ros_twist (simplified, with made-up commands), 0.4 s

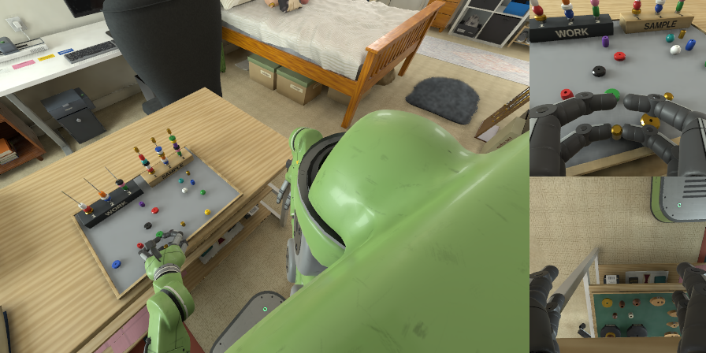R 286 -449 -5, 0 0 -100, 1 100 0, 126, tips 18 -74 147, 18 74 147, -18 74 147, -18 -74 147. L 463 -16 30, 83 -23 -50, -27 -96 0, 5, tips 18 13 129, 18 -9 129, -18 -13 130, -18 12 130. Base. Camera 81 -55 669, 40 -44 -80, -74 -68 0

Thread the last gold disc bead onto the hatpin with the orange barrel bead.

right_twist: {linear: {x: 0.000, y: 0.000, z: 0.000}, angular: {x: 0.00, y: 0.00, z: 0.00}}
right_gripper: {position: 0.126}
right_thumb: {thumb_x: 0.000, thumb_y: 0.000, thumb_z: 0.000}
right_index: {index_x: 0.000, index_y: 0.000, index_z: 0.000}
right_middle: {middle_x: 0.000, middle_y: 0.000, middle_z: 0.000}
right_ring: {ring_x: 0.000, ring_y: 0.000, ring_z: 0.000}
left_twist: {linear: {x: 0.000, y: 0.000, z: 0.006}, angular: {x: 0.00, y: 0.00, z: 0.00}}
left_gripper: {position: 0.002}
left_thumb: {thumb_x: 0.000, thumb_y: 0.000, thumb_z: 0.000}
left_index: {index_x: 0.000, index_y: 0.000, index_z: 0.000}
left_middle: {middle_x: 0.000, middle_y: 0.000, middle_z: 0.000}
left_ring: {ring_x: 0.000, ring_y: 0.000, ring_z: 0.000}
cmd_vel: {linear: {x: 0.000, y: 0.000}, angular: {z: 0.000}}
